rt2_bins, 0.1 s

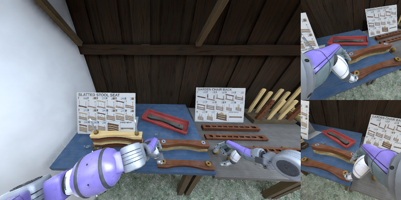R 368 -318 955, 0 45 -89, 100 -1 0, 28, tips 15 17 124, 15 77 126, 6 44 74, -10 40 66. L 371 -37 955, -1 -45 -89, -100 1 0, 37, tips 15 -11 124, 15 -82 125, 6 -43 74, -10 -41 66. Base. Head 2 33. Camera 101 3 1449, 84 3 -55, 4 -100 0

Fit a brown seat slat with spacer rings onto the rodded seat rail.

0 128 128 128 128 128 128 180 128 128 128 128 128 128 128 128 128 128 128 128 128 128 128 128 128 128 156 128 128 128 128 128 128 128 128 128 128 128 128 128 128 128 128 128
